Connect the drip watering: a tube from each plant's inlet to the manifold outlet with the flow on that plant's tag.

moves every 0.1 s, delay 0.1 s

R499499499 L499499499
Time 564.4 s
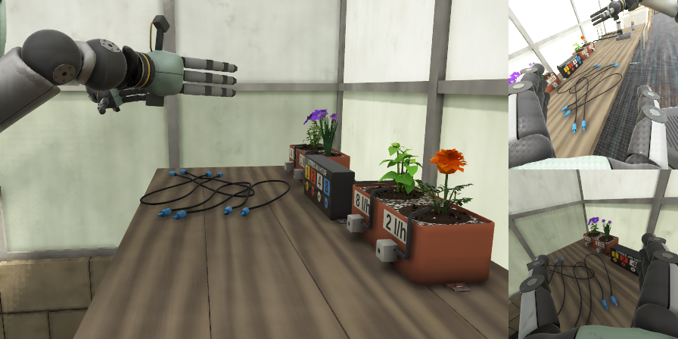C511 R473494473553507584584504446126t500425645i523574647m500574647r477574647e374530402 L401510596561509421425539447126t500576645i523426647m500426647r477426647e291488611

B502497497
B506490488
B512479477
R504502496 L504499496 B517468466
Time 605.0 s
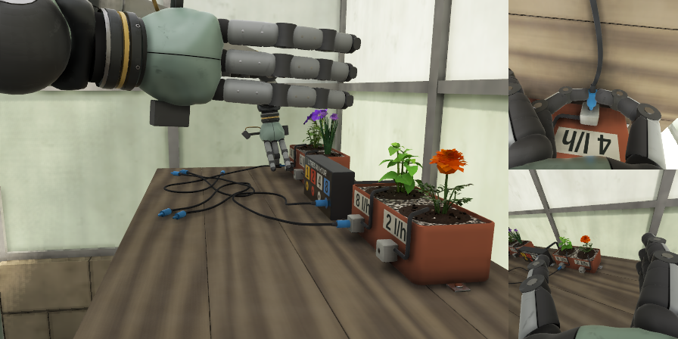C511 R508494363587507549549504413126t500425645i523574647m500574647r477574647e387530346 L520563595510599492489509599006t500511628i523397629m500488630r477397629e453461564

L505498499
L507497499
L510497499
L512496499
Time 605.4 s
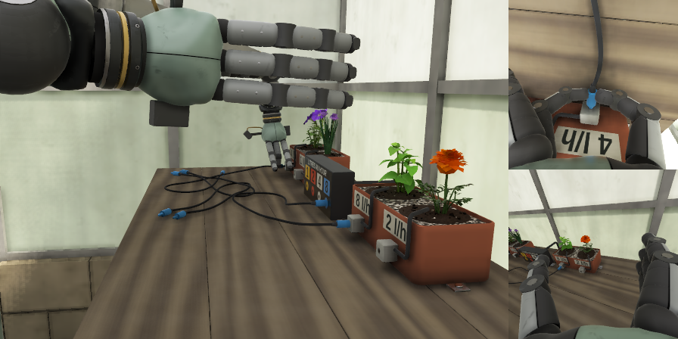C511 R508494363587507550549504413126t500425645i523574647m500574647r477574647e387530346 L521563595510599492488509599006t500511628i523397629m500487630r477397629e455462562

L513496499
L515496498
L516495498
hold
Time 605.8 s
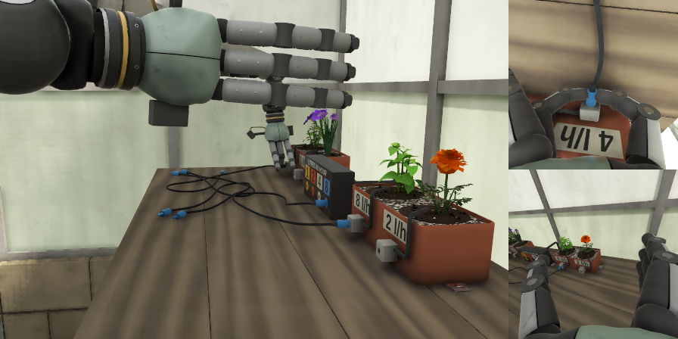C511 R507494363587507550550504413126t500425645i523574647m500574647r477574647e387530346 L523563595509599492488509599006t500511628i523397629m500487630r477397629e461464557

L513495498
hold
hold
L506497499
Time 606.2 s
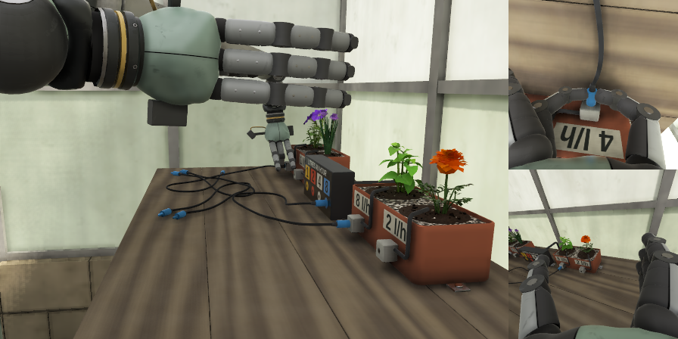C511 R507494362587507550549504413126t500425645i523574647m500574647r477574647e387530346 L523563595509599493488508599006t500511628i523397629m500487630r477397629e461464557

L500498500
L498499500
L497499499
hold
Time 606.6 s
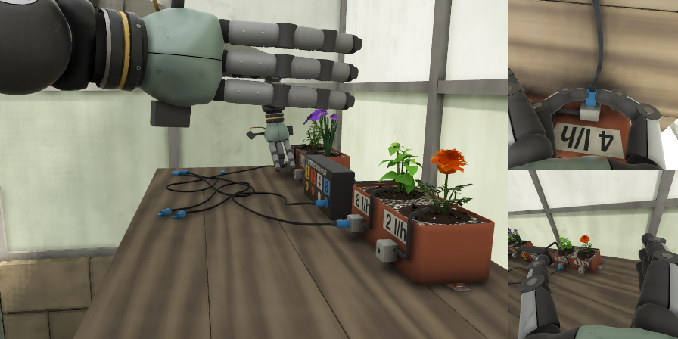C511 R508494362587507549549504413126t500425645i523574647m500574647r477574647e387530346 L523563595510599493489509599006t500511628i523397629m500487630r477397629e458463560

hold
L497499498
L496499498
hold
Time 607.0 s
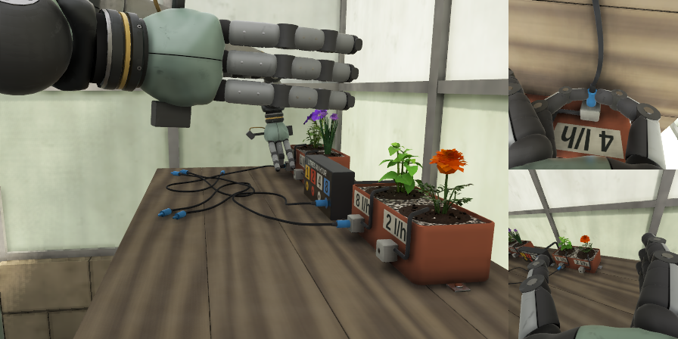C511 R508494362587507549549504413126t500425645i523574647m500574647r477574647e387530346 L523563595511599492489509599006t500511628i523397629m500487630r477397629e457462561

L495499499
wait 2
L498499499t500488492m500521486
L500498499t500500499m500501500
Lt500501500
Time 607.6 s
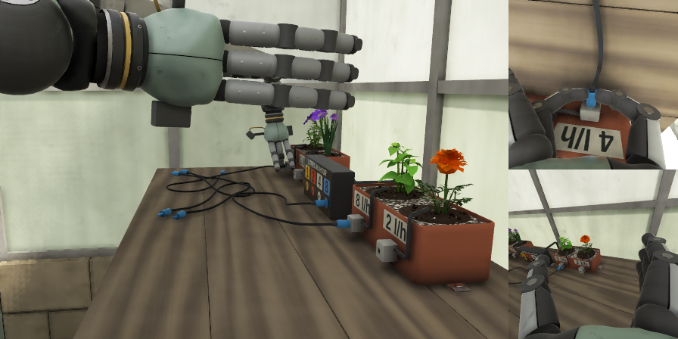C511 R508494363587507549549504413126t500425645i523574647m500574647r477574647e387530346 L523563595510599492489509599006t500511628i523397629m500487630r477397629e457462560

L498499500m500500499
L497498500t500501500m500500499
L496496499
L490490498t500503500m500499500
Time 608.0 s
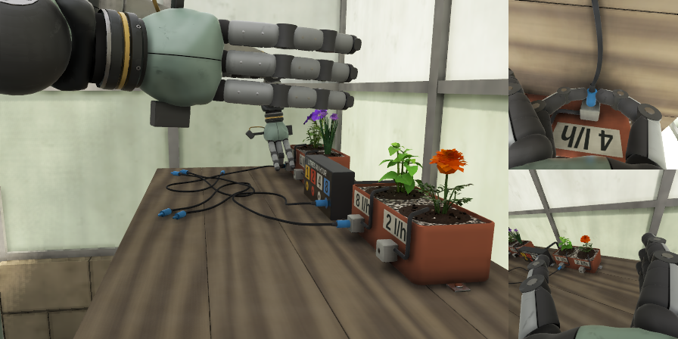C511 R508494362587507550549504413126t500425645i523574647m500574647r477574647e387530346 L522562595510599492489509599010t500513628i523397629m500485630r477397629e456462561

L484484497500499499500t500503500m500498500
L479482496500492497500t500504500m500499500
L476483494501485494500
L472485493502478491500t500502501
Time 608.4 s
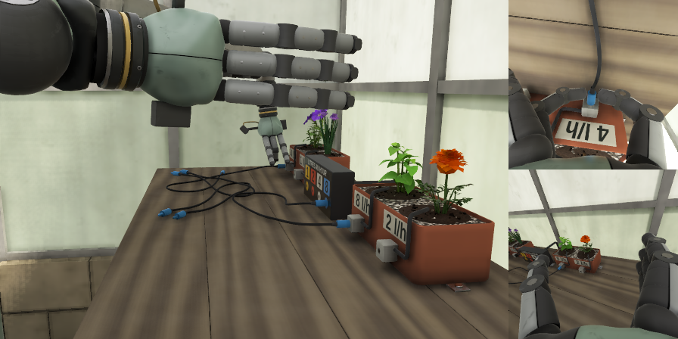C511 R508494363587507550549504413126t500425645i523574647m500574647r477574647e387530346 L516556595514599494481509598014t500516628i523397629m500484630r477397629e438457572

L469487491503473489500
L468490490505470488500
L469492489506469488500
L469495488507470489500
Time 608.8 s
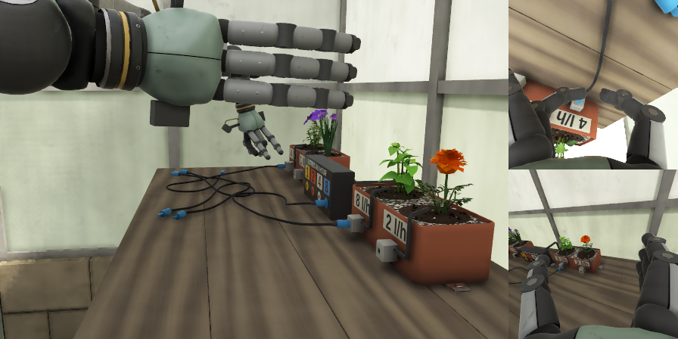C511 R508494363587507550549504413126t500425645i523574647m500574647r477574647e387530346 L504552593528596507449508586016t500517629i523397629m500484630r477397629e416455577

L469498488508469491500
L469502489509469492500
L469505489510469493500
L469510490510471494500
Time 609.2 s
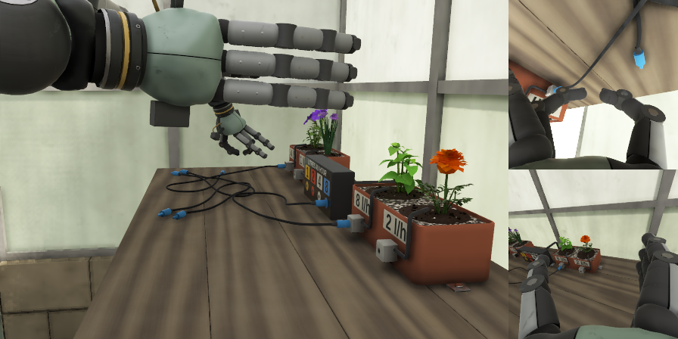C511 R508494362587507550549504413126t500425645i523574647m500574647r477574647e387530346 L489552589531588537414510550016t500517629i523397629m500484630r477397629e401453578

L470515491510474496500
L478517493508481497500
L487515495505489498500
L492510498502495500500
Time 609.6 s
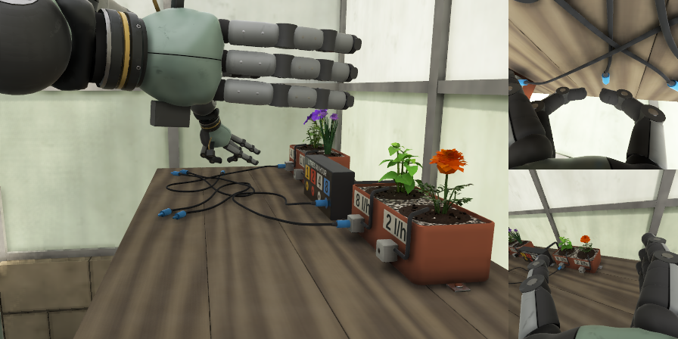C511 R508494362587507549549504413126t500425645i523574647m500574647r477574647e387530346 L478558586521580556403511521016t500517629i523397629m500484630r477397629e410456578

hold
hold
hold
L500501504496500501500t500501500m500499500
